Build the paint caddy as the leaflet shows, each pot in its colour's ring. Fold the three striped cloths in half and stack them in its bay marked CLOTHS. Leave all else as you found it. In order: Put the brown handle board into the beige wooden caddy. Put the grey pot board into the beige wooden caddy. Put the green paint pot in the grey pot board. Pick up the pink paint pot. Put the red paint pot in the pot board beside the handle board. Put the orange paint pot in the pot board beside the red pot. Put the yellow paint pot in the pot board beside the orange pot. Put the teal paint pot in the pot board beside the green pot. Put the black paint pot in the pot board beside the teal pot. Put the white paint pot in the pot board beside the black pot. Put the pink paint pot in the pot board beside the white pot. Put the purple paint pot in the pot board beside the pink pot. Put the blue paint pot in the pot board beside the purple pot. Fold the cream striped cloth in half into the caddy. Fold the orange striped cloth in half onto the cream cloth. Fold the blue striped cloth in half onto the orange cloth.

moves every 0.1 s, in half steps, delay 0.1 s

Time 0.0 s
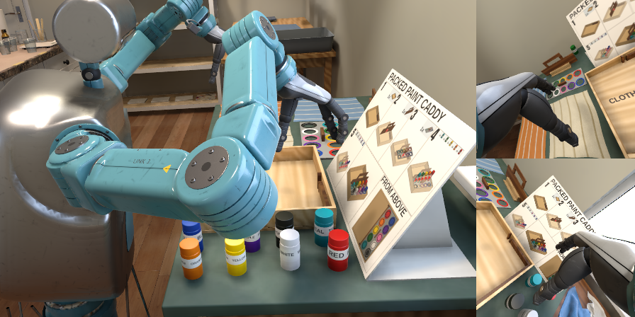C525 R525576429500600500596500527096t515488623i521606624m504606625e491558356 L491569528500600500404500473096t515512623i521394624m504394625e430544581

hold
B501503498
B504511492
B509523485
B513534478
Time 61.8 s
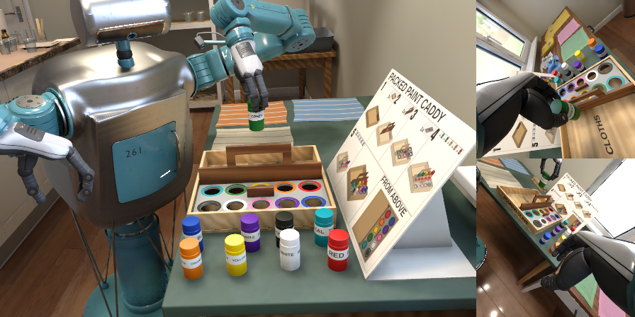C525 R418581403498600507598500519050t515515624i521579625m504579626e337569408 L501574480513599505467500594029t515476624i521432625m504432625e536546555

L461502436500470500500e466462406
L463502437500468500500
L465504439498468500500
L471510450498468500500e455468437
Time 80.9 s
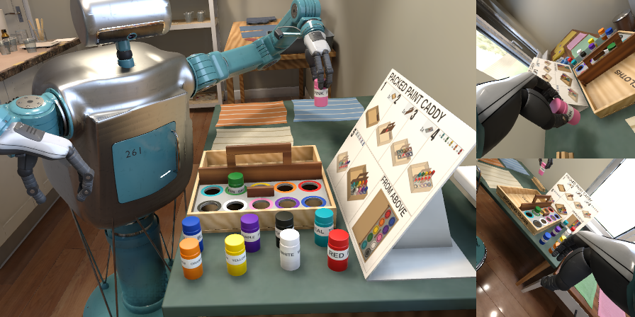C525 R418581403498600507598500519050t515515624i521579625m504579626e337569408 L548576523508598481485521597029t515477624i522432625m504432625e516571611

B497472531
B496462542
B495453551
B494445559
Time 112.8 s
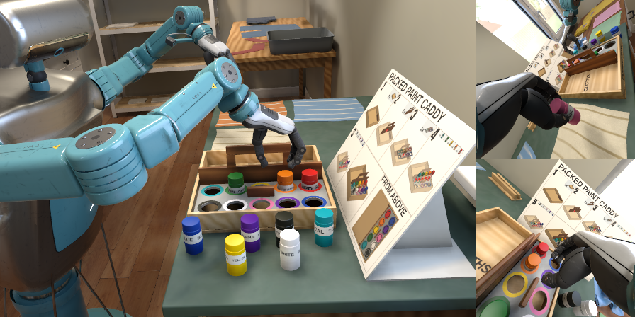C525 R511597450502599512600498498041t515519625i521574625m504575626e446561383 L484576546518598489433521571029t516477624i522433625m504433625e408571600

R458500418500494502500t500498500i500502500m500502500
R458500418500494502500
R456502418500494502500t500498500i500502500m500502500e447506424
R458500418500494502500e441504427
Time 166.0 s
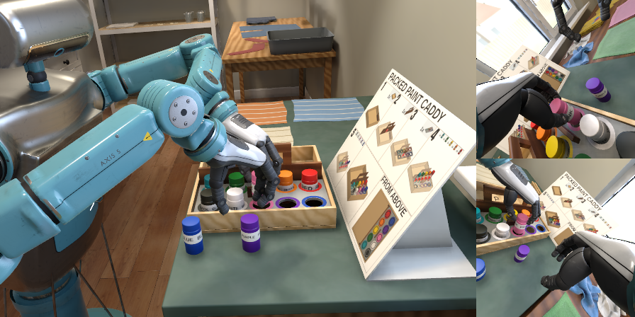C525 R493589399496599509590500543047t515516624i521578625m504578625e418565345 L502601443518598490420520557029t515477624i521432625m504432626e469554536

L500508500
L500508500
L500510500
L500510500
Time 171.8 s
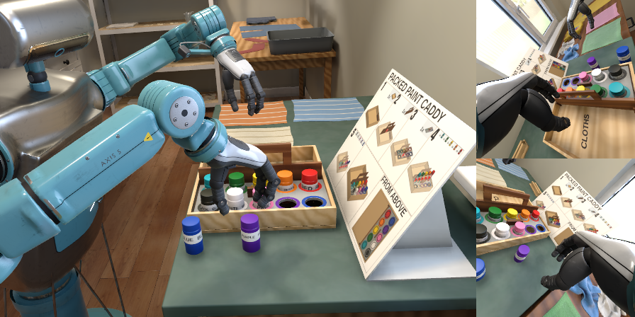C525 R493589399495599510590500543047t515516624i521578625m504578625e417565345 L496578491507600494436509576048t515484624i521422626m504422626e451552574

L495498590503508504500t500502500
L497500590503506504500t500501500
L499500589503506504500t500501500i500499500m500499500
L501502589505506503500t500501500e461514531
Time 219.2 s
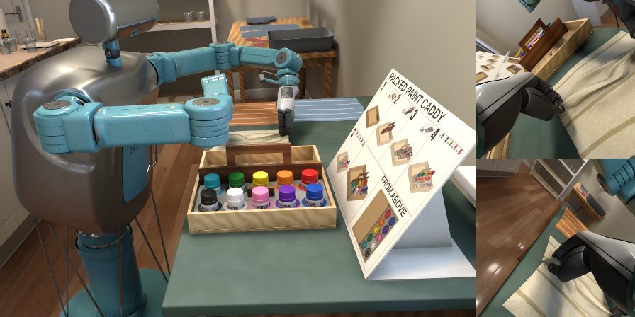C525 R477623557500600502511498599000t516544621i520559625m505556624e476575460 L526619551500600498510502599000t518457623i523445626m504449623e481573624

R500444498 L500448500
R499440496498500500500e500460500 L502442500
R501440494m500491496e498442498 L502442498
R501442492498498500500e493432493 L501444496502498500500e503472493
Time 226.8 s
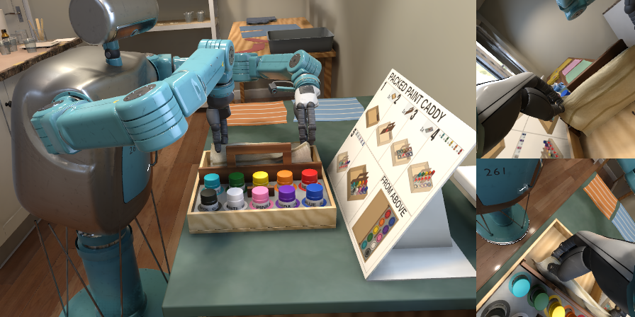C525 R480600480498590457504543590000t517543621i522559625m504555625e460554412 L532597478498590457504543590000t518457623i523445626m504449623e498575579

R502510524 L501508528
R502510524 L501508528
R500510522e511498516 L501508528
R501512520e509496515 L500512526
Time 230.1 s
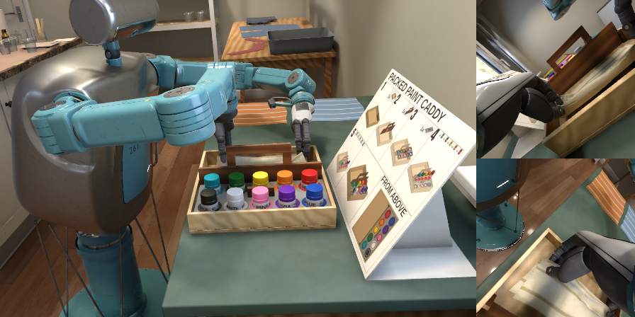C525 R481616501498591458503542591013t515534624i521561625m504562625e470560429 L532615500498591459504541591008t515464624i521441625m504441625e493586598

R500498498506500501500t500498500i500502500m500501500 L501500496504500499500t500503500i500497500m500498500
R500496498t500495500i500506500m500506500 L501500496504500499500t500506500i500493500m500494499
R500496498504500499500t500499500i500501500m500502500 L499498494506500499500t501501500i500499500m500500499
R500494498506500499500t500493500i500507500m500507500 L499498494t500506500i500494500m500494500
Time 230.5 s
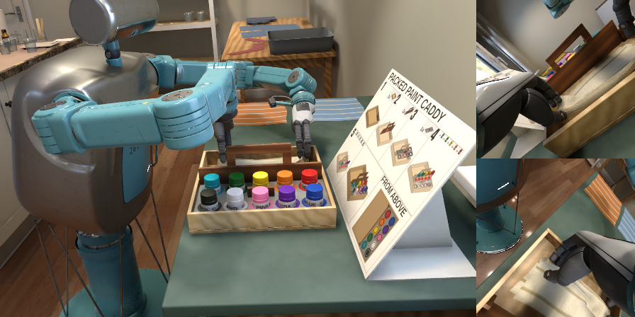C525 R481615500498592461503539592025t515527625i521567625m504567625e470561427 L532616500498592462504538592022t515471624i521435625m504435625e494585597

R499492496506500499500t500498500i500501500m500501500 L499498494504500499500t500502500i500498500m500498500
R499488496506500499500t500494500i500506500m500506500e492492487 L501496496508498501500t500507500i500493500m500493500
R500486498508500501500t500499500i500502500m500501500 L501492496510498500500t500502500i500498500m500499500
R500484500510500500500t500493500i500507500m500507500 L499486496508500499500t500507500i500494500m500494500
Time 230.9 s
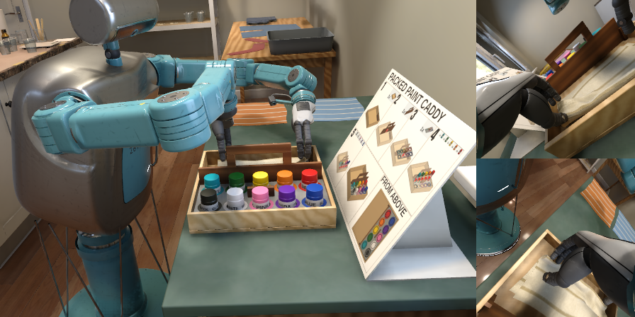C525 R481613500499594465503535594032t515523625i521570625m504571625e468560424 L532615499498594465503535594029t515475624i521431625m504431625e495582595

R500482502510500500500t500498500i500501500m500501500 L498486498510502498500t500502500i500499500m500498500
R501478504510500498500t500493500i500506500m500506500 L500478502512500500500t500507500i500494500m500493500
R501474506512500500500t500499500i500501500m500501500 L501472504514500500500t500502500i500499500m500498500
R502472510516500499500t500493500i500507500m500507500 L501468508516500499500t500507500i500493500m500494500
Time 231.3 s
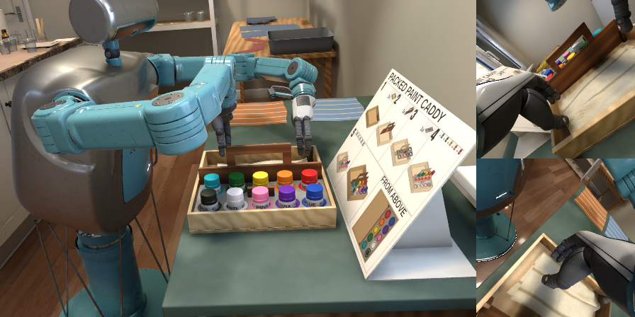C525 R481609501499596473504527596044t515517625i521576625m504576626e467560421 L532611499499597474503526596041t515481625i521425625m504425625e496578593

R502470512518500499500t500499500i500501500m500501500 L502464510518500499500t501502500i500498500m500499500
R500468514518502499500t500494500i500506500m500506500 L500460512518500499500t501507500i500493500m500494500
R501466516518500499500t500498500i500501500m500501500 L500458514518500499500t500501500i500499500m500499500
R501468516518500499500t500493500i500507500m500507500 L500462514518500499500t500506500i500494500m500493500e501454484
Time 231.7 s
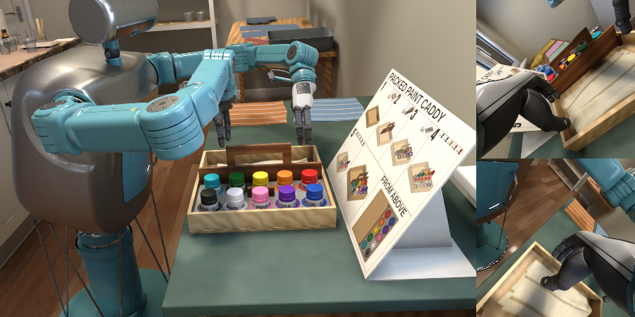C525 R481602504499599486504514599053t515513625i521581626m504581626e465561419 L532603502499599486504514599051t515486625i521420625m504420625e497570590

R502472512518500499500t500492500i500508500m500508500 L500466512518500499500t500509500i500491500m500491500
R499478508516500499500 L499474508516500499500
R499484506512500500500 L501484506510500500500
L500492502506500501500
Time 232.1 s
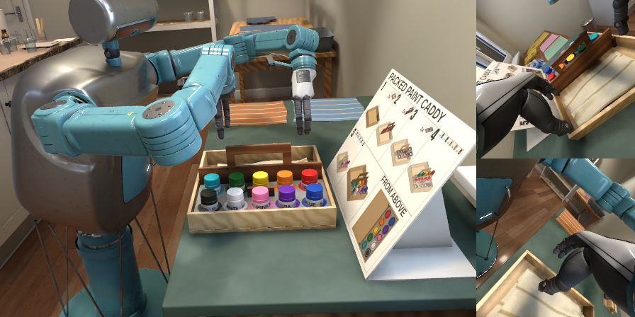C525 R481597506500600497504503600068t515506625i521588626m504588626e464562416 L532597504500600498504502600066t515494625i521412626m504412625e497561587

L500496502502500500500
L500500500
hold
hold
hold
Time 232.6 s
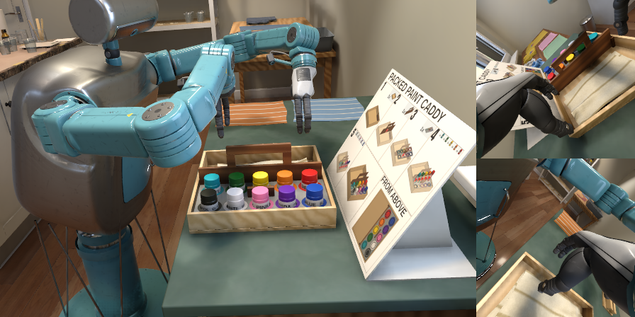C525 R481596507500600499504501600070t515505625i521589626m504589626e464563416 L532596505500600500504500600070t515496625i521411625m504411625e497560586

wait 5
B500502500
B499510500
B497522500
B495534500
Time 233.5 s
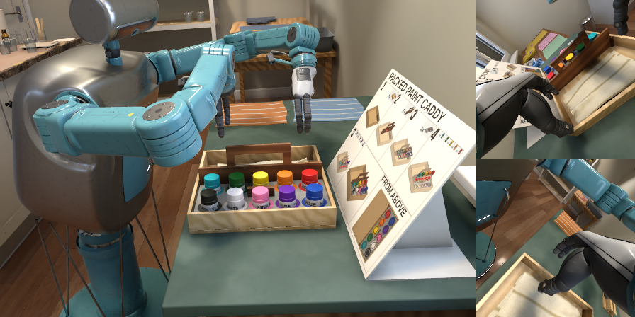C525 R481596509500600500504500600070t515505625i521589626m504589626e464563418 L533596507500600500504500600070t515496625i521411625m504411625e497560588

B493545500
B492553500
B492558500
B491561500
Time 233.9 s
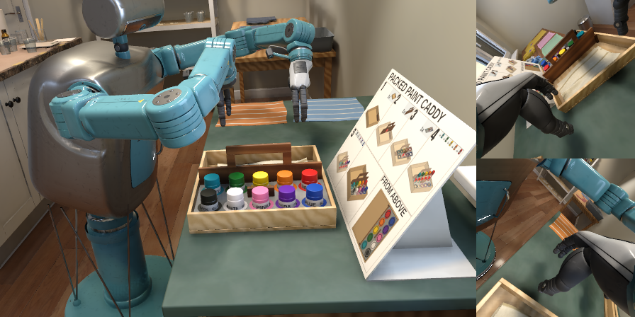C525 R482596531500600499504501600070t515505625i521589626m504589626e465563436 L533596529500600500504500600070t515496625i521411625m504411625e497560607

B491562500
B491561500
B492557500
B493550500
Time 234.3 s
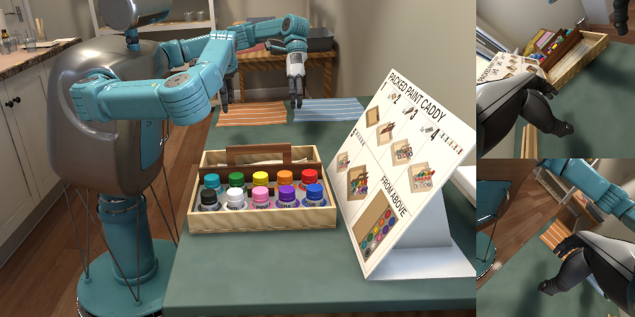C525 R483596559500600499504501600070t515505625i521589626m504589626e466563464 L534596556500600500504500600070t515496625i521411625m504411625e498560635

B494541500
B496532500
B497520500
B499508500
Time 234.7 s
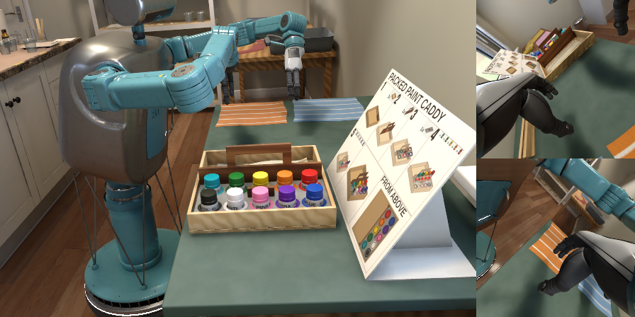C525 R484596575500600499504501600070t515505625i521589626m504589626e467563484 L535596573500600500504500600070t515496625i521411625m504411625e499560654

hold
hold
hold
hold
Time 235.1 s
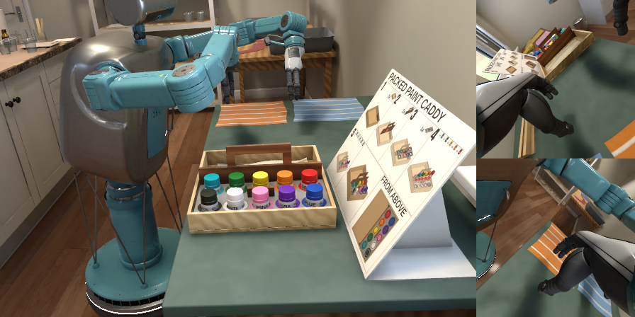C525 R484596576500600499504501600070t515505625i521589626m504589626e467563485 L535596574500600500504500600070t515496625i521411625m504411625e499560656

hold
hold
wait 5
R499504508 L499504508
R499508520 L497508521
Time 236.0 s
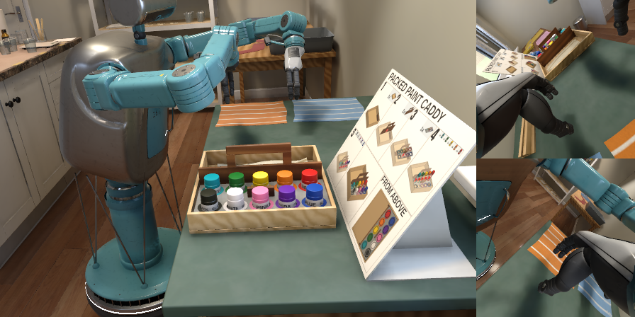C525 R484596577500600499504501600070t515505625i521589626m504589626e467563486 L535596575500600500504500600070t515496625i521411625m504411625e499560656

R498514537 L496514535
R496520549 L494520548
R496526560 L494526560
R495528568 L493528568
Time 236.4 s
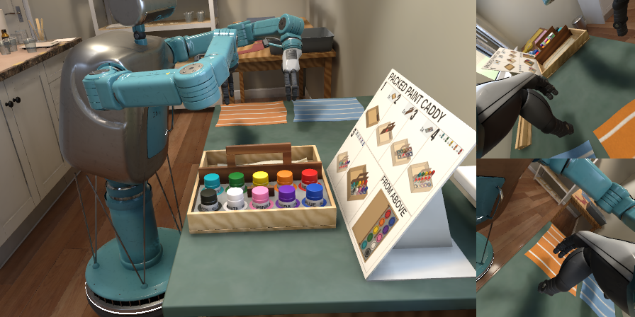C525 R483600585500600499504501600070t515505625i521589626m504589626e470563491 L534600583500600500504500600070t515496625i521411625m504411625e498562663

R494530574 L492530572500502500500e480514562
R494530574502502500500 L492530572
R494530574e521502563 L492532572
R494530572 L492532572
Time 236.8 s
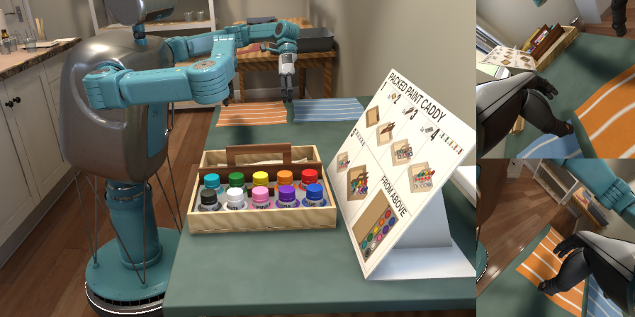C525 R482605599499600499504501600070t515505625i521589626m504589626e476565504 L532605596500600500505500600070t515496625i521411625m504411625e494566676

R494530572 L492530574
R494532572 L490530573
R496532572 L491532570e465510548
R497534567 L493534566
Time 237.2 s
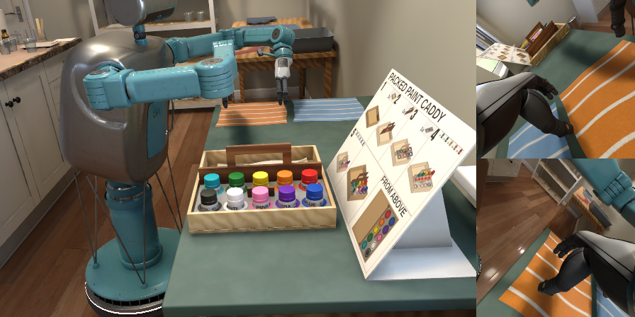C525 R481613616499600500505501600070t515505625i521589626m504589626e479567519 L530613614500600500505500600070t515496625i521411625m504411625e487571688

R496538547 L494540548
R496544527 L496544527
R500538512 L500536510
R501526504 L501526506
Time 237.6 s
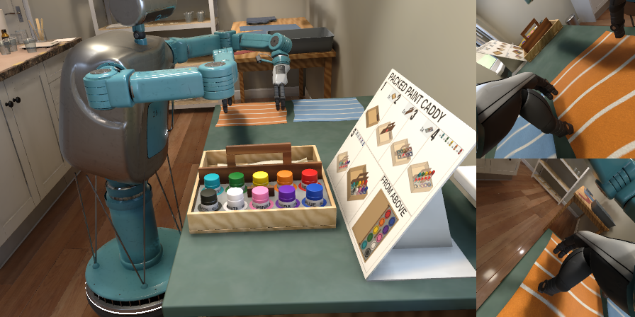C525 R480621625499600500505500600070t515505625i521589626m504589626e479571529 L529621623500600500505500600070t515496625i521411625m504411625e482574695

R498512502 L500514502
L500504500
L500500498500502500500
L500500500
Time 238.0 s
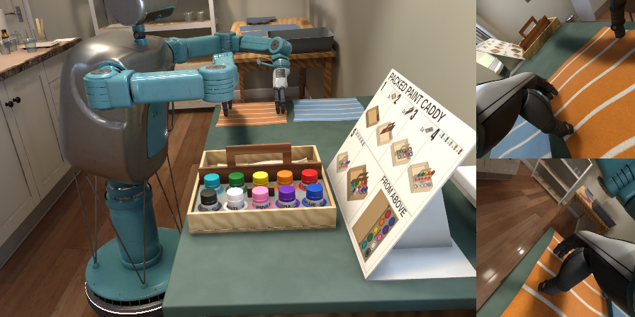C525 R480624626500600500505500600070t515505625i521589626m504589626e479573530 L529624623500600500505500600070t515496625i521411625m504411625e481575695

hold
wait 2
R500502500 L500502500
R500506500 L500504500
R500508500 L500508500
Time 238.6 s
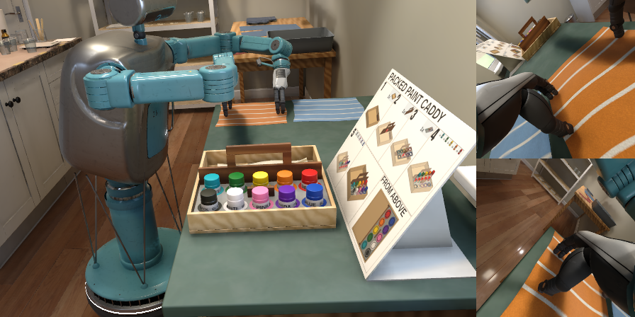C525 R480624626500600500505500600070t515505625i521589626m504589626e479573530 L529624623500600500505500600070t515496625i521411625m504411625e482575695

R502508500 L500510500
R500508500 L500508500
R500508500 L500508500
R500508500 L500510500
